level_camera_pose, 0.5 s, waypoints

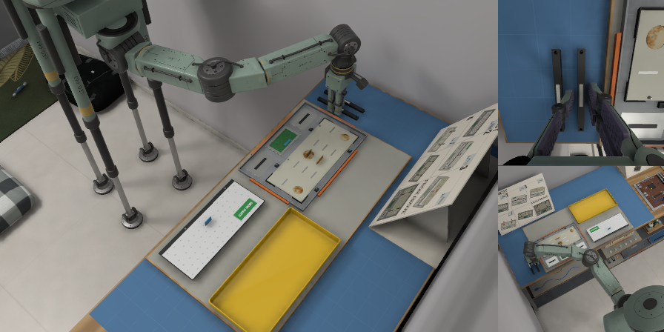R 241 1146 1075, 3 100 -3, -63 0 -78, 25. Camera 1165, -3 80 59, 100 3 0
R560786519503600497437500422025

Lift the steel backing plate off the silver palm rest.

R558774509514598489437500422046
